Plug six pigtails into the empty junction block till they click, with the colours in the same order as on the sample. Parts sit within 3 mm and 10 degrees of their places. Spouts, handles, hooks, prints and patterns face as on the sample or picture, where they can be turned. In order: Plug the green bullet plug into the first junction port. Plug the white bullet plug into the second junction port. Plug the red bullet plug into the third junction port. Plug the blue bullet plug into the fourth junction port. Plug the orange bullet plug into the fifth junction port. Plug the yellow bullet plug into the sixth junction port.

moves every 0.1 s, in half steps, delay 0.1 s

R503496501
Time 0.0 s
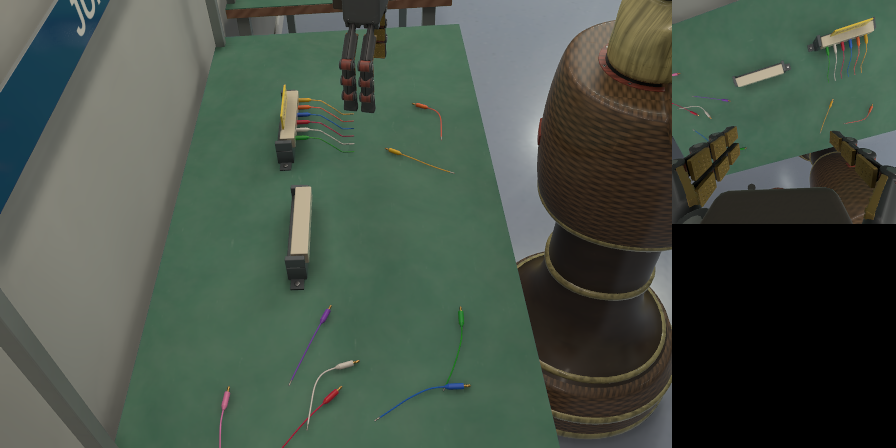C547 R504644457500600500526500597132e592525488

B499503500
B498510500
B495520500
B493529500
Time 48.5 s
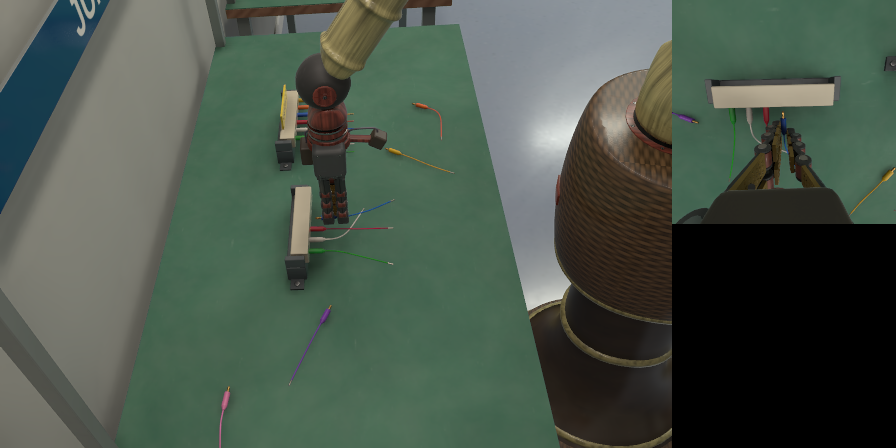C547 R487705449500600500500500600008e555556453

R492496501
R492496501
R492496501
R492496501
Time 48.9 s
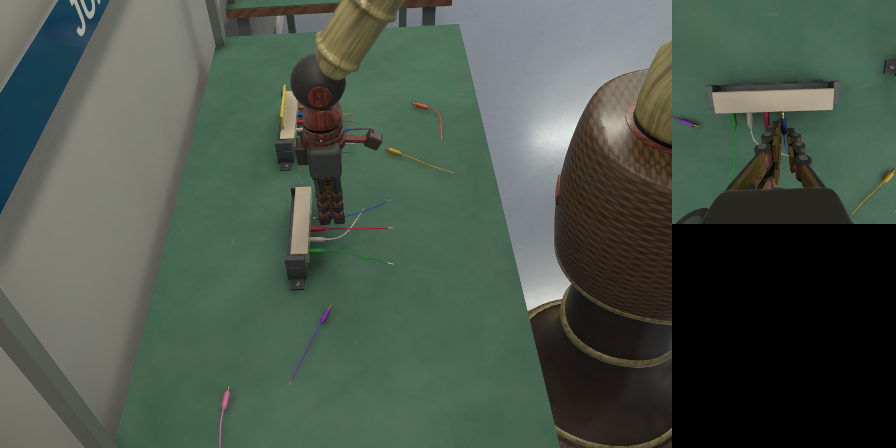C547 R485705449500600500501500600008e554556453

R490494502
R487492500
R485492499
R483492500
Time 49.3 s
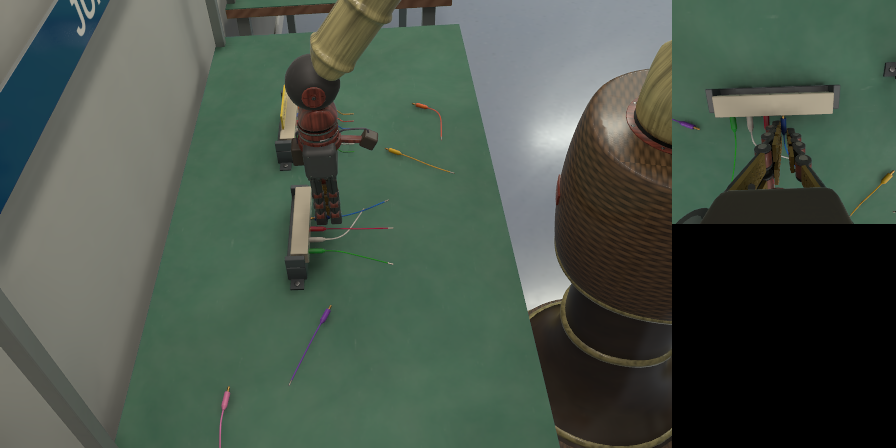C547 R483705449502600500501500600008e553558453

R481490501
R477490500
R474490499
R472488500
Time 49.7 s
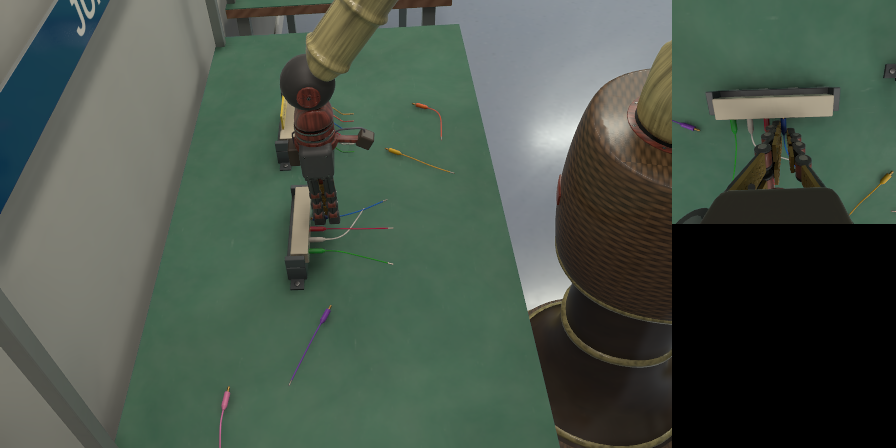C547 R482705449503600500501500600008e551559453

hold
hold
R487492500
R496494501
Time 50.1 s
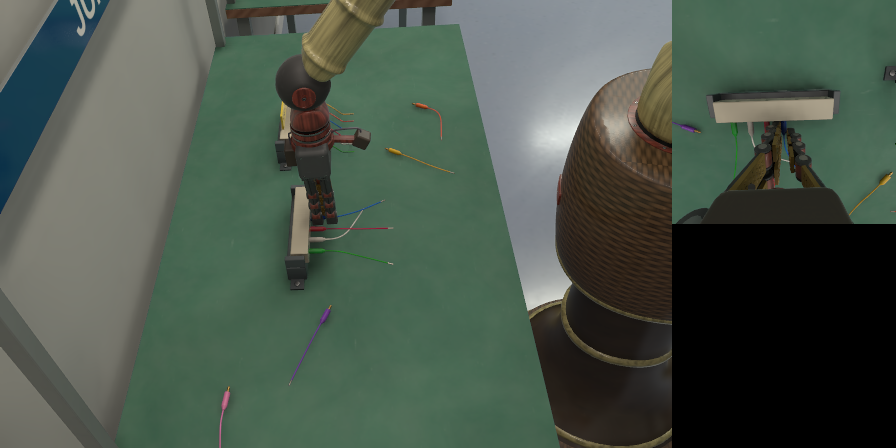C547 R481705449504600500501500600008e551560453

R503496501
R507496502
R507496502
hold
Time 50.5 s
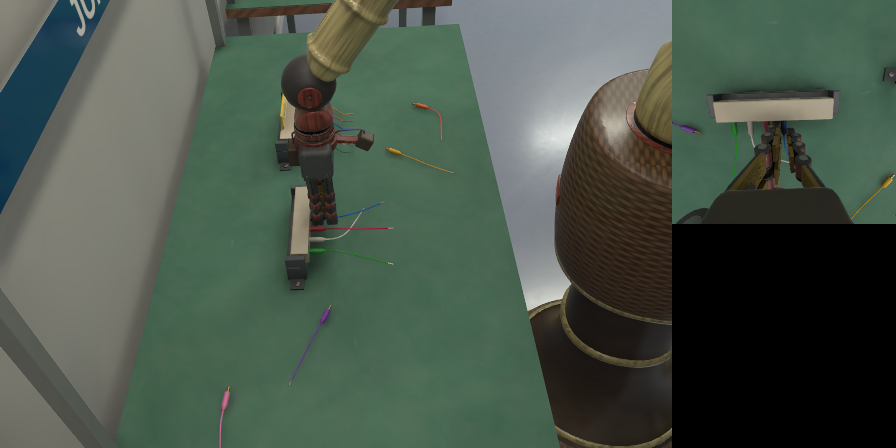C547 R482705449500600500501500600008e552558453

hold
R507496502500500500510
R507496502500500500507
hold
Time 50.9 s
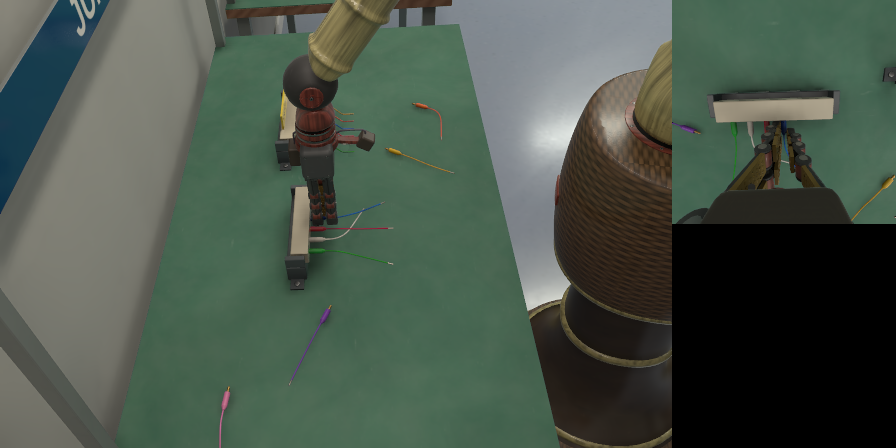C547 R482705449500600500501500600008e553558453

hold
hold
hold
Re483498495
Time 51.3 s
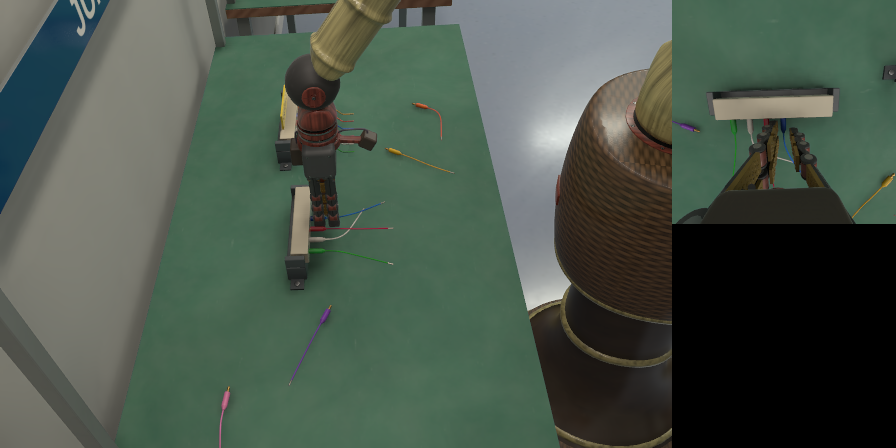C547 R482705449500600500501500600018e553557453

hold
hold
hold
hold
hold
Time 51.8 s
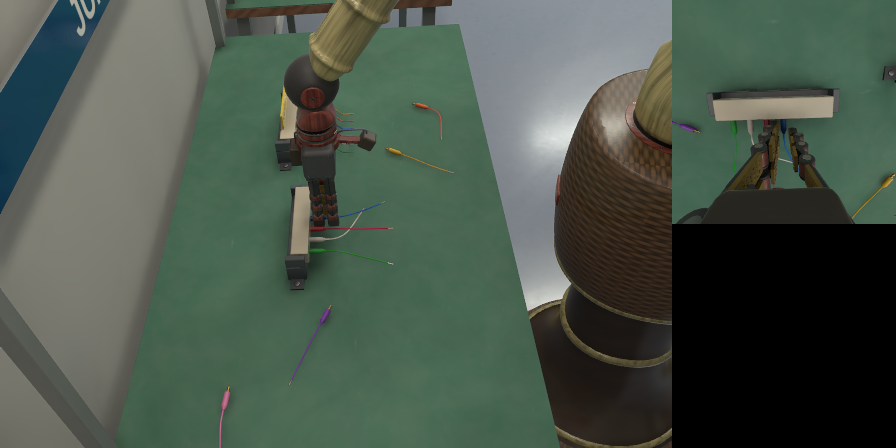C547 R482705449500600500501500600015e552557453

hold
R505480502
R514462508
R527444526
R541440549
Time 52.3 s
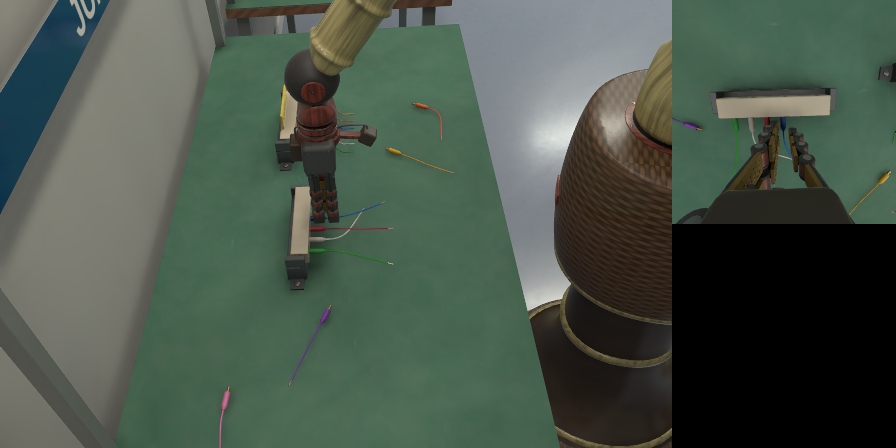C547 R483702449500600500501500600015e554554453

R551446573500504500500
R557464590500506500509
R558480598500510500500
R558490600501514497500
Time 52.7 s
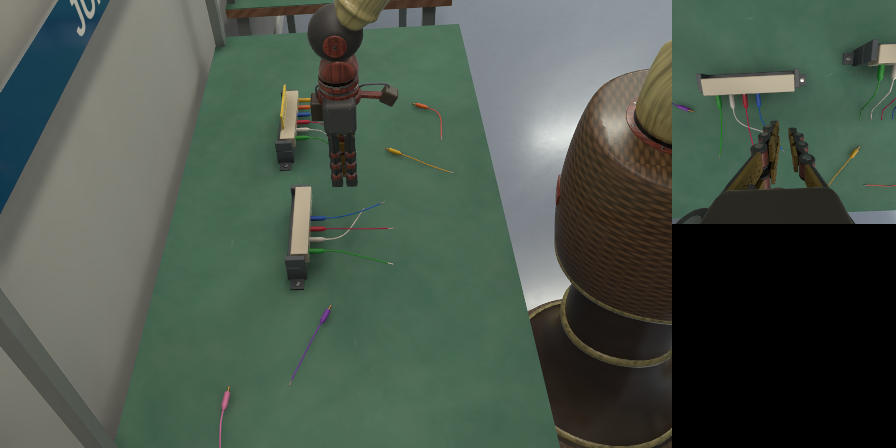C547 R493692463499600500503500600015e564545461

R558496600501518497500
R558498600502518499500
R561498601502518499500
R562496603502520499500
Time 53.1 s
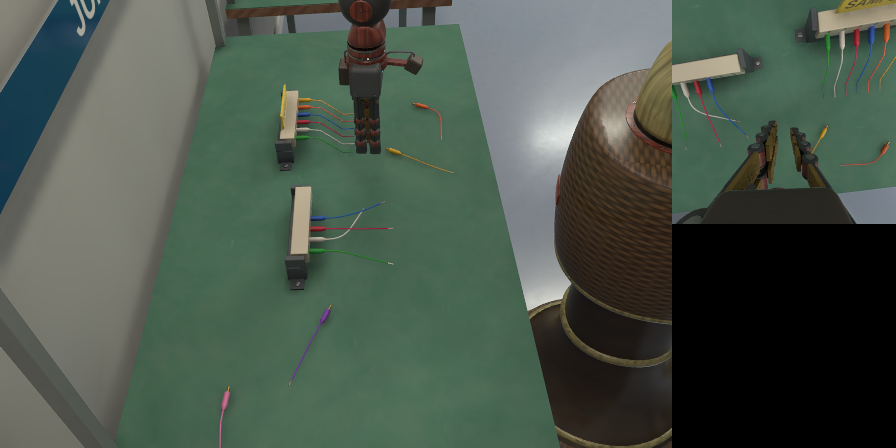C547 R505691484500600499514501599023e571541471

R559498602502520499500
R559500602502520499500
R559504602502518499500
R559506602502518499500
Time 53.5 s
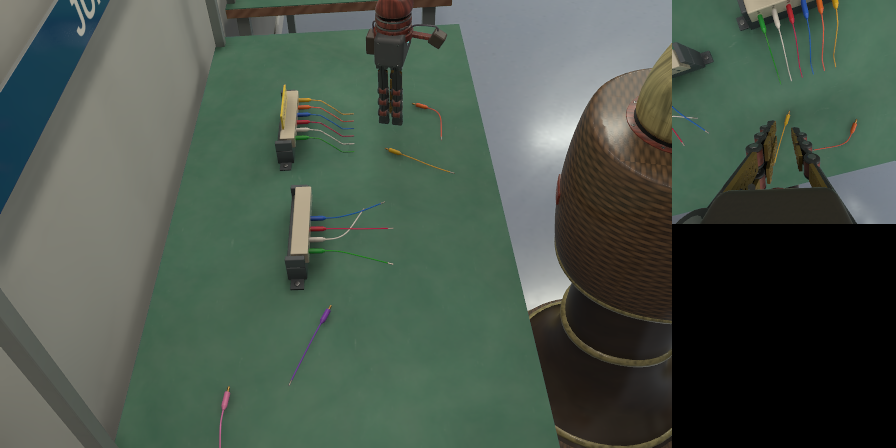C547 R517691505499600500528501596024e578539481

R558510600502520499500
R558516600502520499500
R554526593502518499500
R548534583502516499500
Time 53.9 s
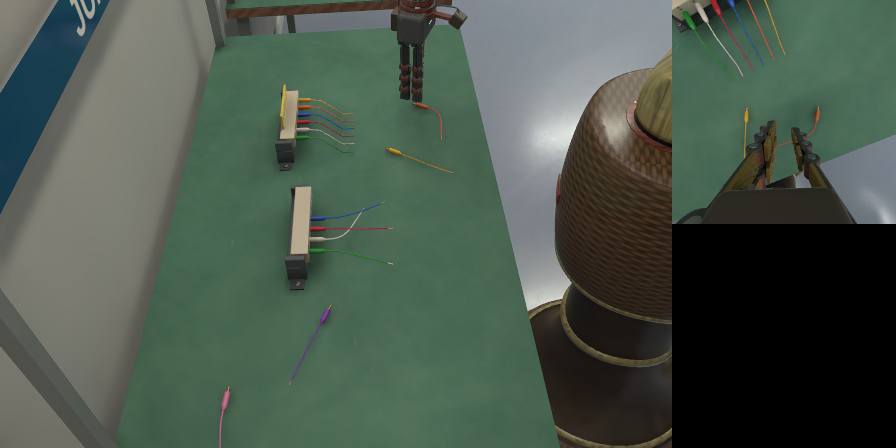C547 R530694526499600499541501591024e583540492

R535544560501512497500
R522548537502508499500
R510542515
R503530503502502499500
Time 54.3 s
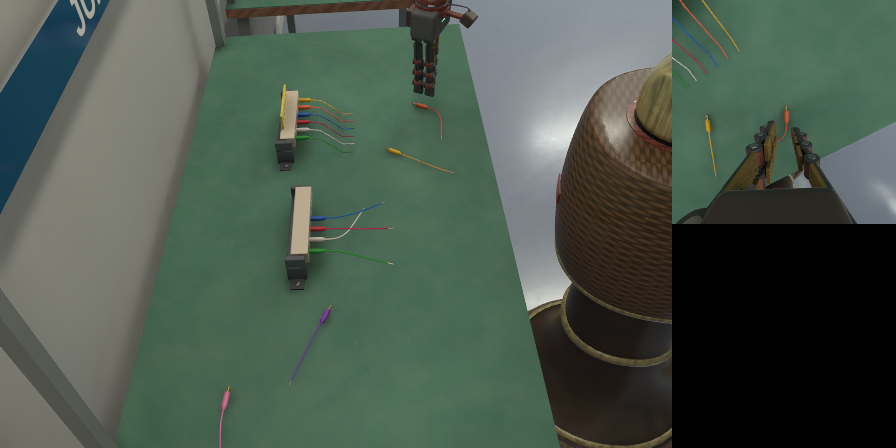C547 R537703539499600499550501587024e582546502

R501512497
hold
hold
hold
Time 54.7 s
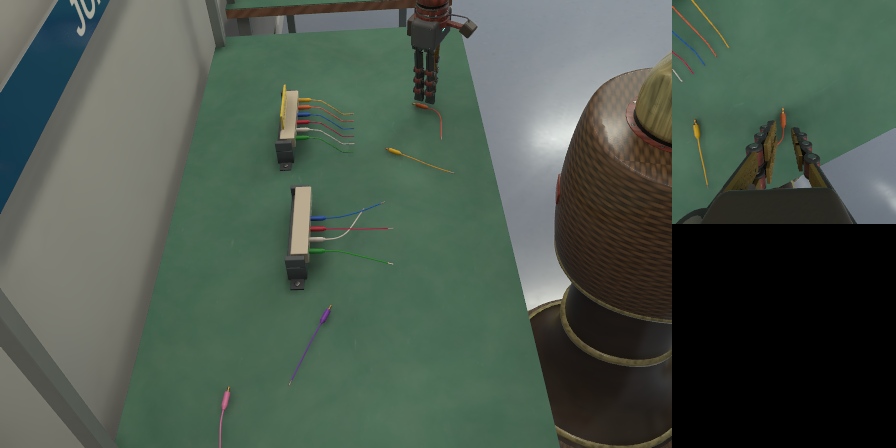C547 R538707540500600499550501586024e580549504

R499498498
hold
R499498498
R499498496
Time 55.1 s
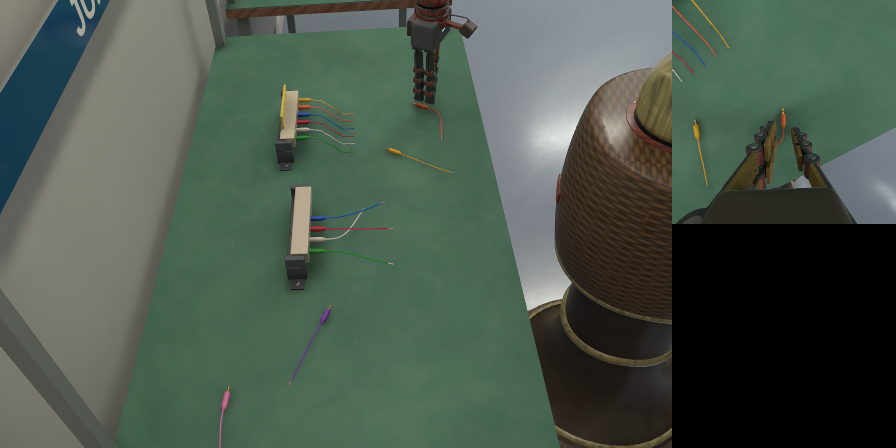C547 R537707540500600500550500586024e580549504

hold
hold
Re489496504
hold
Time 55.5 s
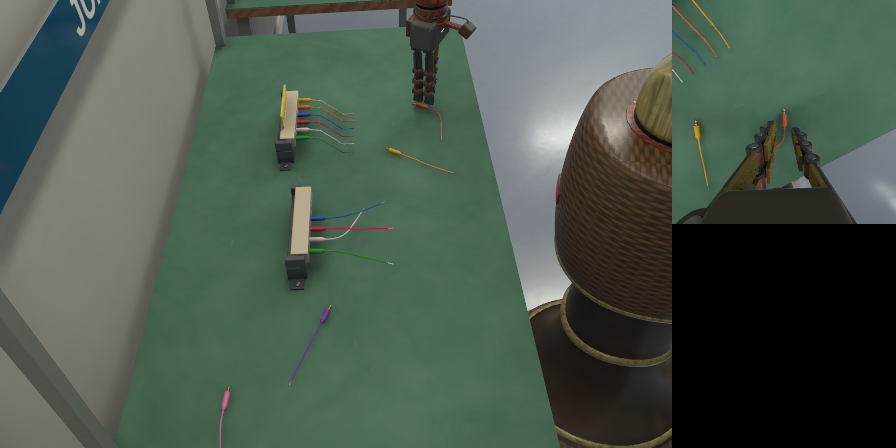C547 R537707539500600500550500586024e580549504

R501500497
R501504497
R504512499502498499500
R502518499
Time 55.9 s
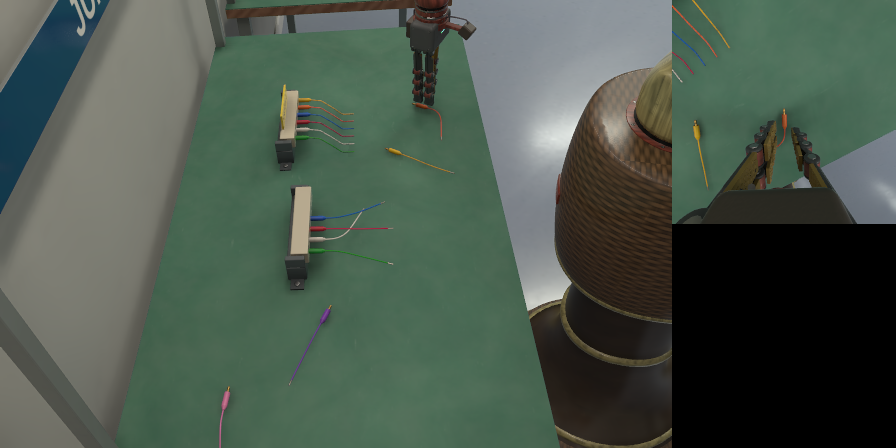C547 R537708539500600500550500586024e579549504

R501522497500498500500
R502520499
R502516499
R501510497
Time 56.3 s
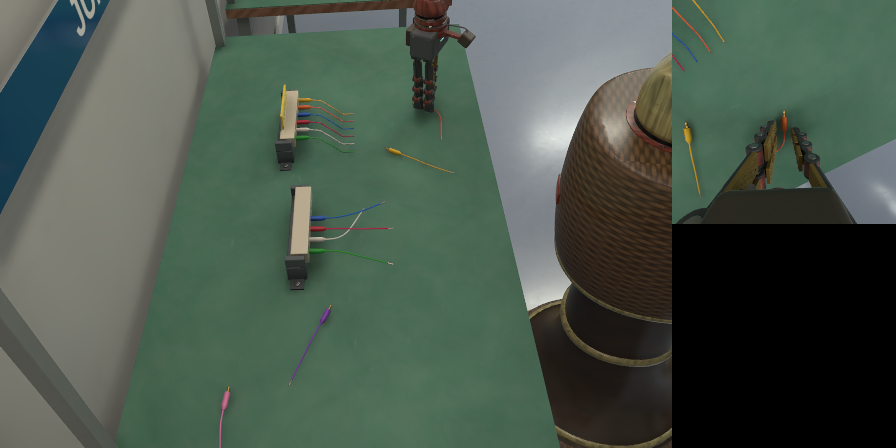C547 R537713539500600500549500587024e577552506

R501506497501500502476
R501502497
R503500497
R502500499
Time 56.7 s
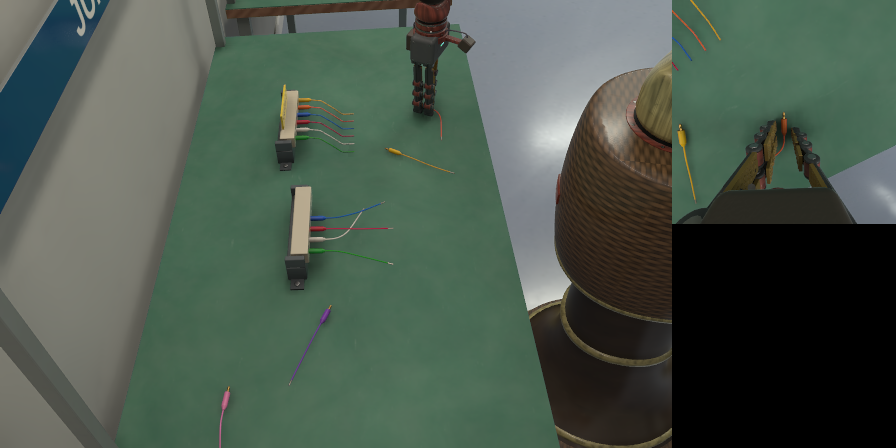C547 R537715539500600500549500587024e576554507

hold
R502500499
hold
hold
hold
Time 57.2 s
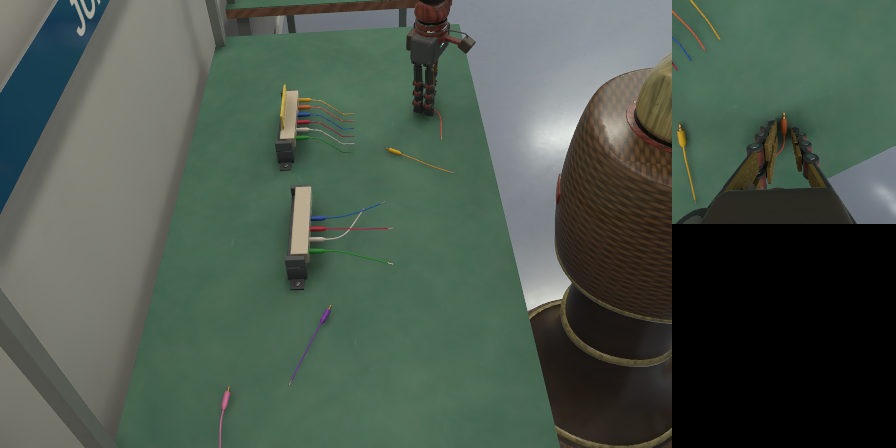C547 R537715539500600500549500587020e576554507

hold
R501498497
hold
hold
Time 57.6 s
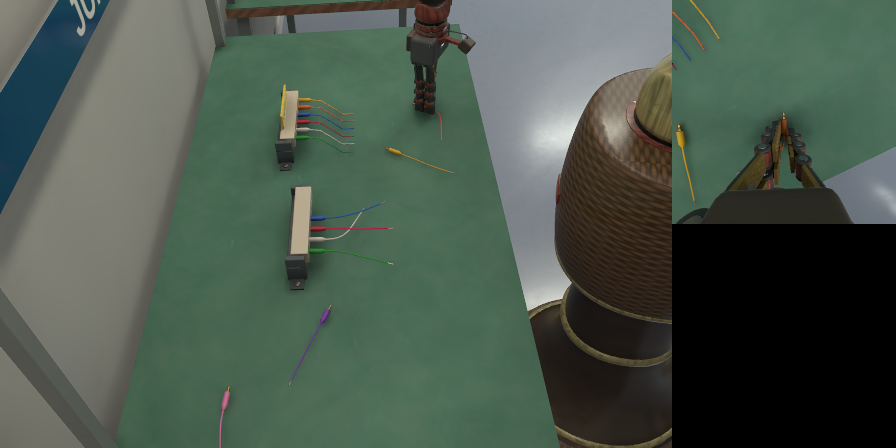C547 R537715539499600500549500587008e576554507

R500480496
R498462488
R484444470
R474438446
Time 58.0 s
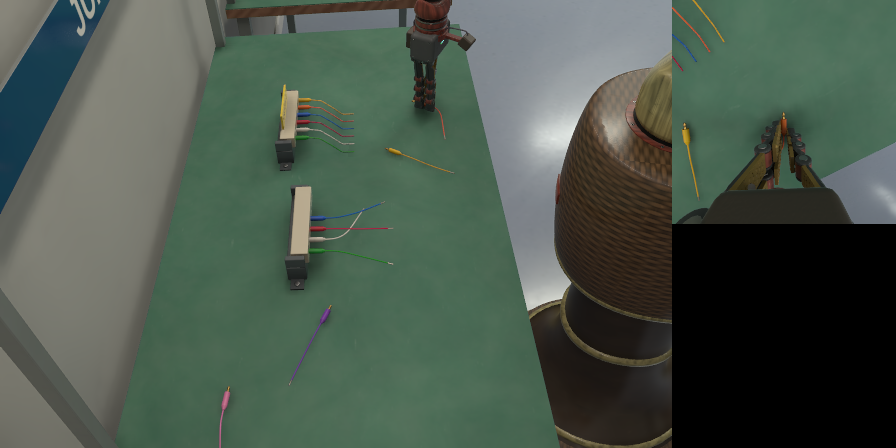C547 R537712539499600500549500587008e577551505

R459442424499496498500
R450456410499492498500
R446470401498488501500
R447480398498484501500
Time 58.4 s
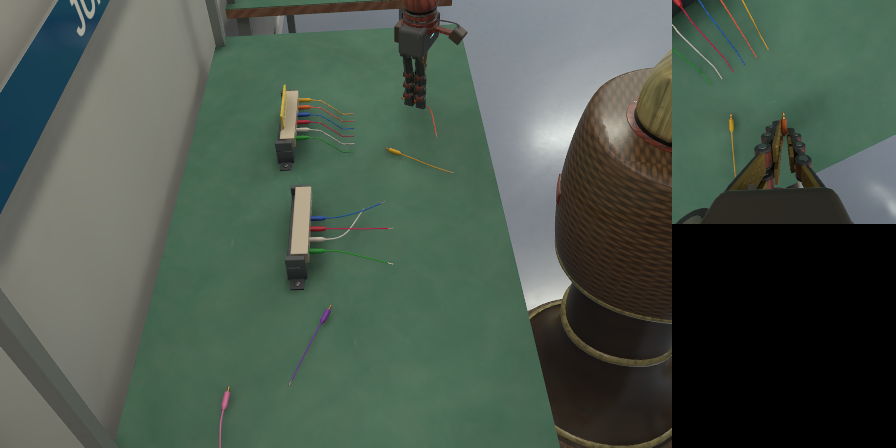C547 R529701524500600501547499588008e577544493

R445486399498482501500
R444490399498480501500
R445494399498478501500
R445496399498478501500
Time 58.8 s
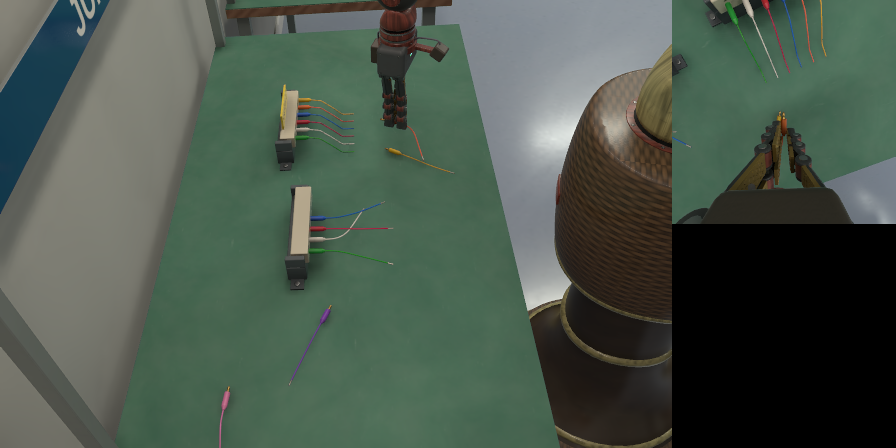C547 R517698503500600501535499594008e573543481

R445498399498478501500
R444498399496478501500
R445500399496478501500
R446498401498478501500
